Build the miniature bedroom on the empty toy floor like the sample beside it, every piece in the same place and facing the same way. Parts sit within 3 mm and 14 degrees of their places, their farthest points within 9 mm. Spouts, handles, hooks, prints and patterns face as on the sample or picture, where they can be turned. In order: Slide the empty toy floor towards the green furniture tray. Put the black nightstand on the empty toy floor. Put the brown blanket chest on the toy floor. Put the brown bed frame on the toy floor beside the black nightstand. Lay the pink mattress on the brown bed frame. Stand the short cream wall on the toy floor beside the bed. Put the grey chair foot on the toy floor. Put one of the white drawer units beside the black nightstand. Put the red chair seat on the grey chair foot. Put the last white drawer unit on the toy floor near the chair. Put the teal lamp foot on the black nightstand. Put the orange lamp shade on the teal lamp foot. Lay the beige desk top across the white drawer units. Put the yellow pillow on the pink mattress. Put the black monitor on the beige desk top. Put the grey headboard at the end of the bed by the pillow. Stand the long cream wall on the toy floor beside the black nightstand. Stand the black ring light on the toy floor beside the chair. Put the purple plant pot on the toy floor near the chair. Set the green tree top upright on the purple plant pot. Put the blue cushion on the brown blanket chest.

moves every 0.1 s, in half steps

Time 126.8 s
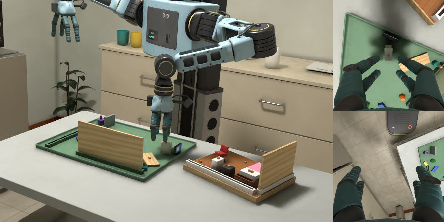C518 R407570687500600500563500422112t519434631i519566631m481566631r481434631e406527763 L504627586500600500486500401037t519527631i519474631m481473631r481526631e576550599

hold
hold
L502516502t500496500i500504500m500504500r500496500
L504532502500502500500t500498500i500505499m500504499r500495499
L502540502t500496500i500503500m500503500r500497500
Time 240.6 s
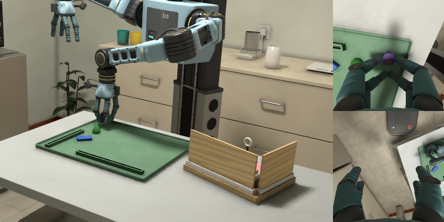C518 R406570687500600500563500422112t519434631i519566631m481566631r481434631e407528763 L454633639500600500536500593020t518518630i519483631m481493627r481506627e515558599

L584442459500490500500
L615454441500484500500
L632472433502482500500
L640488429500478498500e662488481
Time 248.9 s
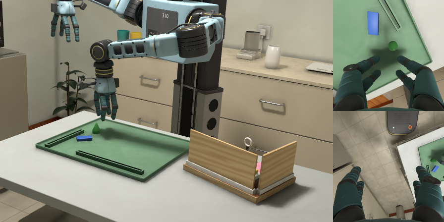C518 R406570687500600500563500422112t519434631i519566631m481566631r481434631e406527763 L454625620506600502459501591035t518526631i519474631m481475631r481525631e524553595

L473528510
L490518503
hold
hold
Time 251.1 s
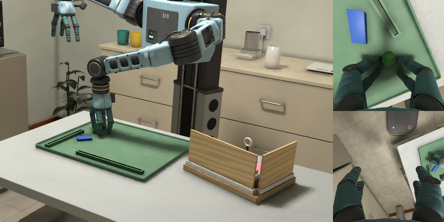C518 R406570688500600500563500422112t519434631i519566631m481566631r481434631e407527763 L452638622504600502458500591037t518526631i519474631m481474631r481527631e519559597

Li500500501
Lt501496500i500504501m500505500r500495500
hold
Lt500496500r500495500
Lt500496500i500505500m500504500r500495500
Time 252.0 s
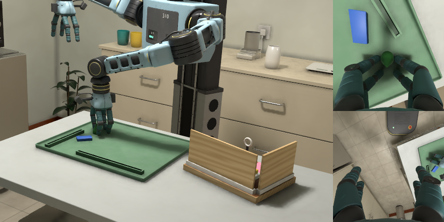C518 R406570687500600500563500422112t519434631i519566631m481566631r481434631e406527763 L452638621503600501458500591027t519518631i519476631m481482631r481518631e519559597

Li500505500
Lt500498500i500505499m500503499r500496499
Lt500495498i500510497m500508497r500491497
Lt500492497i500515495m500513495r500486495
Li500514496r500489496
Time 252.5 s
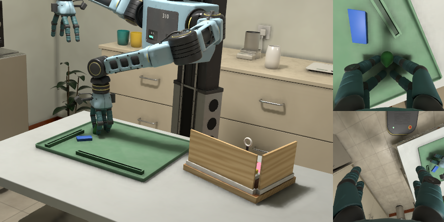C518 R406570687500600500563500422112t519434631i519566631m481566631r481434631e406527763 L452638622503600502458500591023t519516630i519477630m481489628r481510629e519559597

L502500502t500493498m500507498
L502496502m500503500
L504480500t500494498i500512497m500501500r500499499
L512460499t500495499i500511498m500500501r500499500
L539436489500502500500t500496499i500509498m500499501r500501501
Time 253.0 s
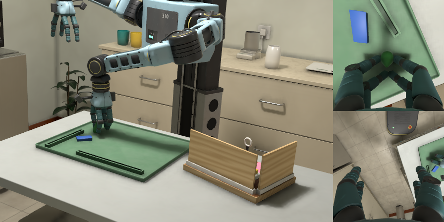C518 R406570687500600500563500422112t519434631i519566631m481566631r481434631e407527763 L452636622504600502459499591023t519516630i519478631m481493628r481507628e520558597

L570422478i500508498m500497501r500502501
L603424464500504498500t500497499i500505499m500496501r500503501
L624436456500506498500t500498499i500504499m500495501r500504501
L638456453500506498500t500499500i500503500r500505502
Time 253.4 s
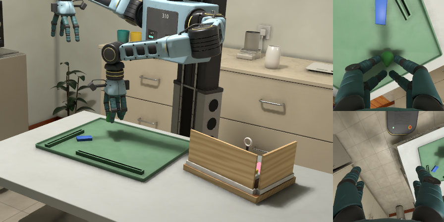C518 R406570687500600500563500422112t519434631i519566631m481566631r481434631e407527763 L467624617503600502460499592024t519517631i519478631m481489629r481509629e536552592

L644470452500506498500m500497501
L646484452500506498500t500495499i500507499m500502500r500499500
L647492450500508498500i500507498m500503499r500497499
L647498450500508498500i500507498m500503499
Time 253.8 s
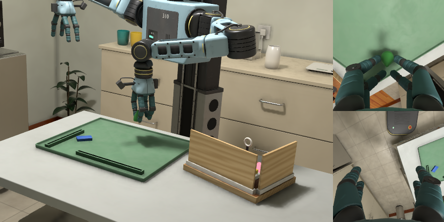C518 R406570687500600500563500422112t519434631i519566631m481566631r481434631e406527763 L491620608503600502464499593023t519517631i519478631m481488629r481511630e564551594

L648500452500508498500t500497499i500506498m500501500r500499500
L648500452500508498500i500504499m500498501r500502501
L648500452500508496500t500498499m500497501r500503501
L647500450500508496500t500498500i500503499m500497501r500503501e614508604
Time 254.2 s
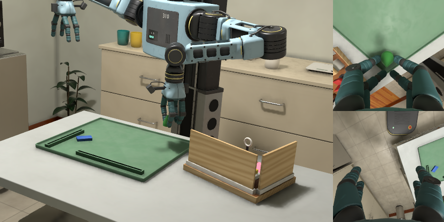C518 R407570687500600500563500422112t519434631i519566631m481566631r481434631e406527763 L513620601502600502468499595024t519517631i519477631m481489629r481510630e589552608

L647500450t500499500m500497501e599512609
L646500452498506498500i500502500r500502501
L646502452500506498500
L644506454498506498500
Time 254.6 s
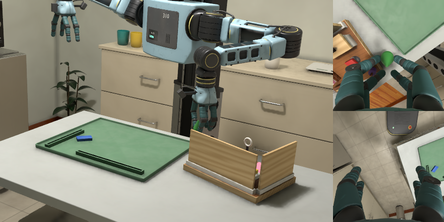C518 R407570687500600500563500422112t519434631i519566631m481566631r481434631e406527763 L540620591503600502472499596025t519518631i519477632m481486630r481513631e605553627

L634510457500506498500m500499500r500501500e536498577
L603518468
L568524480r500501500
L535522491
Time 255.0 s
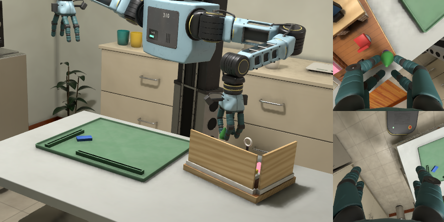C518 R407570687500600500563500422112t519434631i519566631m481566631r481434631e406527763 L558622585503600502475499597025t519518631i519477632m481485630r481514631e609553637

L516514495498500498500
hold
Lm500499500
hold
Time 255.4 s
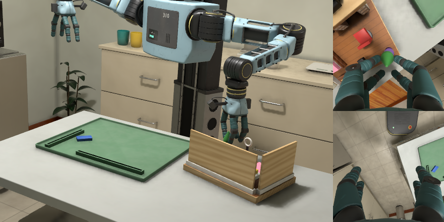C518 R407570687500600500563500422112t519434631i519566631m481566631r481434631e406527763 L561625584504600502475499597025t519518631i519477632m481485630r481514631e610552638

L502498502t500499500
hold
hold
L502502506498500504500
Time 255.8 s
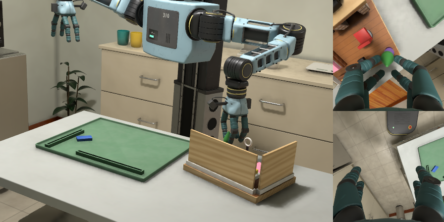C518 R407570687500600500563500422112t519434631i519566631m481566631r481434631e406527763 L561624584504600502475499597025t519518631i519477632m481484630r481514631e610552638

L501504510496500506500
L499506510
L499506508
L500506504
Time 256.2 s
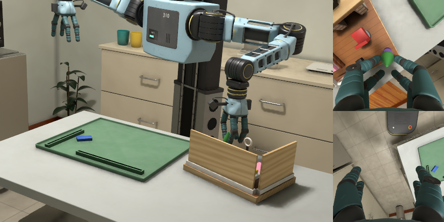C518 R407570687500600500563500422112t519434631i519566631m481566631r481434631e406527763 L561626585502600500475501597025t519518631i519477632m481484631r481514631e610552640

L500506502
L502506502
L502506502
hold
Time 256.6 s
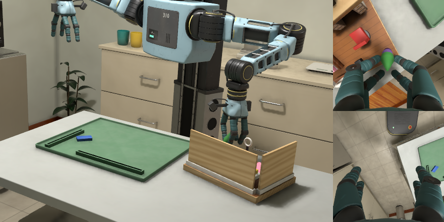C518 R407570687500600500563500422112t519434631i519566631m481566631r481434631e406527763 L561627585502600500475501597025t519518631i519477632m481484630r481514631e610552640

Li500502499
hold
hold
hold
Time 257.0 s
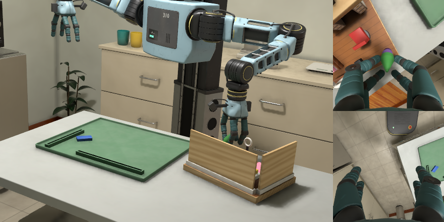C518 R407570687500600500563500422112t519434631i519566631m481566631r481434631e406527763 L561627585502600500475501597025t519518631i519477631m481484630r481514631e610552640

hold
Lm500501500
Lt500498499
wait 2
L498500506500478500500t500494498i500509498m500506498r500493498
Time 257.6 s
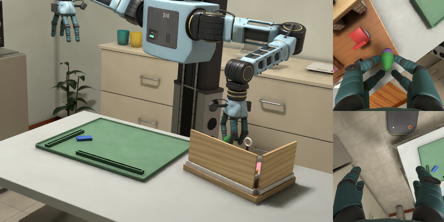C518 R407570687500600500563500422112t519434631i519566631m481566631r481434631e406527763 L561627585502600500475501597025t519518631i519477631m481485630r481514631e610552640

L495502510500456500500t500488496i500519494m500516494r500484493e500506500
L495502510500442500500t500482492i500529488m500524488r500476487e502512504
L495500510500446500500t500481492i500530487m500521489r500479488
L498498506500462500500t500481492i500530487m500518490
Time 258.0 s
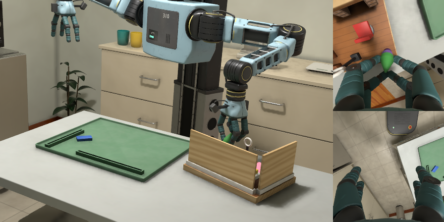C518 R406570687500600500563500422112t519434631i519566631m481566631r481434631e406527763 L560627586502600500453500588021t519515630i519478631m481494627r481505627e610554640

hold
Li500531486
Lt500482492
hold
L500498504498498500500i500530487m500517491r500484491
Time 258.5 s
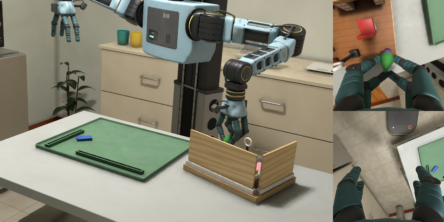C518 R407570687500600500563500422112t519434631i519566631m481566631r481434631e406527763 L560627587502600501442500582021t519515630i519478631m481494627r481505627e610554640

L498500506498478500500
L495500508500458500500
L493500507500444502500e498510500
L494500505500446500500
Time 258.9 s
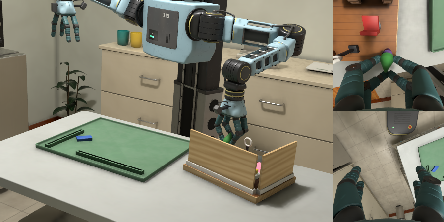C518 R407570687500600500563500422112t519434631i519566631m481566631r481434631e406527763 L559627587502600501428501569021t519515630i519478631m481494628r481505627e610554640

L496500504500462500500t500483493i500529487m500516491
L498500504
hold
hold
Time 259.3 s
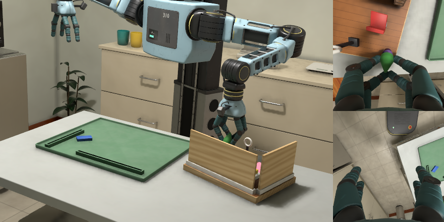C518 R407570687500600500563500422112t519434631i519566631m481566631r481434631e406527763 L558627588502600501417501556021t519515630i519478631m481494628r481505627e610555640

hold
L500496502
L500492502502500500500
L500492500510500499500
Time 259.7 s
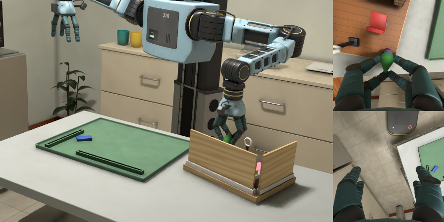C518 R407570687500600500563500422112t519434631i519566631m481566631r481434631e406527763 L558627588502600502417500556021t519515630i519478631m481494628r481505627e610555640

L498496500518500499500
L498500500518500499500
L498504500
L500506500
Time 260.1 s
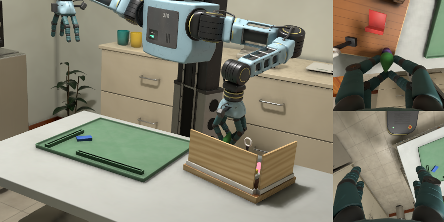C518 R407570687500600500563500422112t519434631i519566631m481566631r481434631e406527763 L558627587502599510417496556021t519515630i519478631m481494628r481505627e609554636

hold
hold
hold
hold
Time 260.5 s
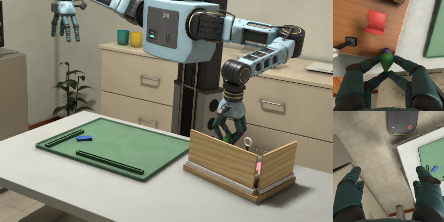C518 R406570687500600500563500422112t519434631i519566631m481566631r481434631e406527763 L558627587502599510417496556021t519515630i519478631m481494628r481505627e609554635

L498504504500478500500
L496504506500456500500e502510506
L494504505500442500500
L494504503500444500500
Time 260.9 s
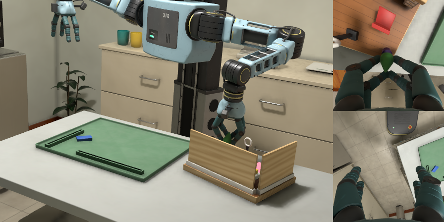C518 R406570687500600500563500422112t519434631i519566631m481566631r481434631e406527763 L557627588500599510408496539021t519515630i519478631m481494628r481505627e609555636

L494502502500462500500
hold
hold
L500502502
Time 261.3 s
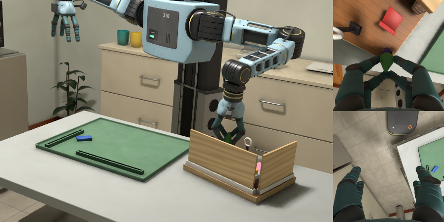C518 R407570687500600500563500422112t519434631i519566631m481566631r481434631e406527763 L557627588498599510403496523021t519515630i519478631m481494628r481505627e609556636

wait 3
L500500502
hold
hold
Lt500488496i500522492m500511494r500488494
Lt500496499i500508498m500504498r500496498
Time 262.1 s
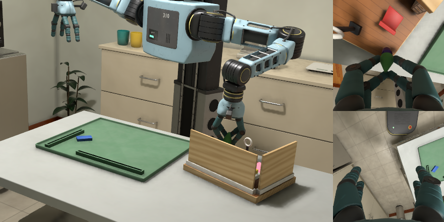C518 R407570687500600500563500422112t519434631i519566631m481566631r481434631e406527763 L557627588498599510403496523021t519515630i519478631m481494628r481505627e609555636

Lt500501500i500499500m500499500r500501500
Lt500503500i500497500m500497500r500503500
Lt500505500i500495500m500495500r500505500
Lt500508500i500494500m500488502r500513502
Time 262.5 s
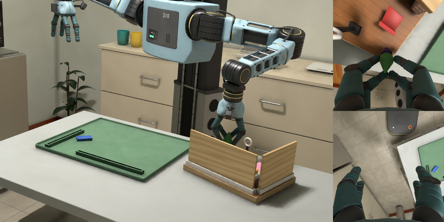C518 R406570687500600500563500422112t519434631i519566631m481566631r481434631e406527763 L557627588498599510403496523028t518518630i519474631m481491628r481508628e609556636

Lt500505501i500496500m500487503r500514503
Li500501500m500489503r500512503
L500498502t500501500i500505499m500493501
L500496502i500505500r500504501
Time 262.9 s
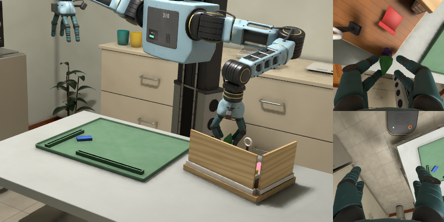C518 R407570687500600500563500422112t519434631i519566631m481566631r481434631e406527763 L557627588498599510403496523036t518524631i519472631m481479631r481521631e609555636

Lm500497500
L500494502
L500494502
hold
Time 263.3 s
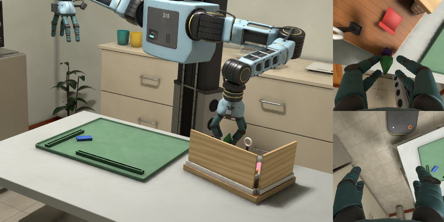C518 R407570687500600500563500422112t519434631i519566631m481566631r481434631e406527763 L557627588498599510403496523033t518524631i519475631m481476631r481523631e609555636

hold
L502498502
Li500502499
hold
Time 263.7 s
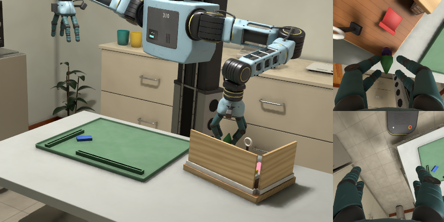C518 R407570687500600500563500422112t519434631i519566631m481566631r481434631e406527763 L557626588498599510403496523032t518524631i519476631m481476631r481523631e609555636

Lt500496500i500506500m500504500r500495500
Li500505500
Lt500496500i500499500m500504500r500495500
Li500501500m500502500r500499500
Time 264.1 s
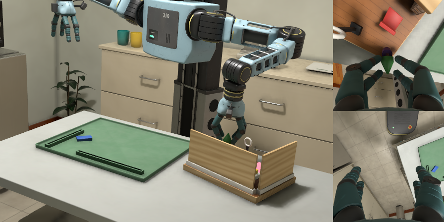C518 R407570687500600500563500422112t519434631i519566631m481566631r481434631e406527763 L557626588498599510403496523026t518520631i519478631m481479631r481519631e609555637

Lt500498499i500506498m500504499r500495498
Lt500495498i500512496m500509497r500491496
Lt500492498i500516495m500513496r500486495
Lt500494498m500510496r500489496
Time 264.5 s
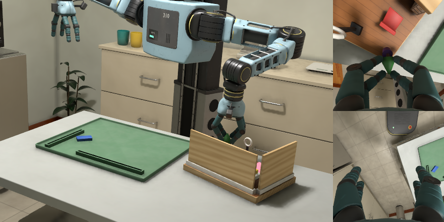C518 R407570687500600500563500422112t519434631i519566631m481566631r481434631e406527763 L557626588498599510403496523019t518517630i519482630m481489628r481509628e609555637

Lt500493498i500515495m500508497r500492497
Lt500493498i500515496
Li500514496m500503500r500497500
Lm500502500r500498500
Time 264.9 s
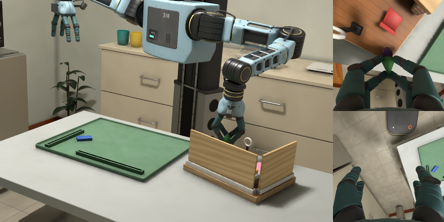C518 R407570687500600500563500422112t519434631i519566631m481566631r481434631e406527763 L557626588498599510403496523018t518516630i519482631m481492627r481506627e609555637

Lt500495499i500512496m500500501r500499500
Lt500497500i500510497m500498501r500502501
Lt500505500i500497500m500497501
Lt500504499i500498499r500502501
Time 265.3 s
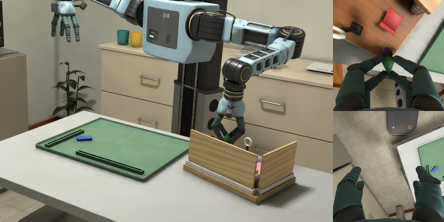C518 R407570687500600500563500422112t519434631i519566631m481566631r481434631e406527763 L557626588498599510403496523022t518518630i519480631m481490628r481507628e609555636

Li500498499
Lt500505499i500498499
Lt500504500i500497500
Li500495500
